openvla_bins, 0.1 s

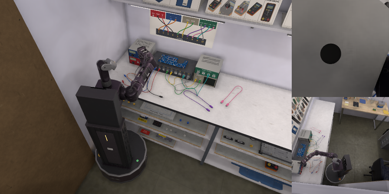R -41 -321 1964, -44 20 88, 71 67 21, 7, tips 9 27 105, 17 46 106, 2 47 106, -12 43 103, -24 44 92. Base. Camera 2125, -3 -65 -76

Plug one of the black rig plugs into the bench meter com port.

127 129 126 128 127 128 92 128 126 128 129 131 127 128 128 128 128 128 127 129 127 128 128 128 128
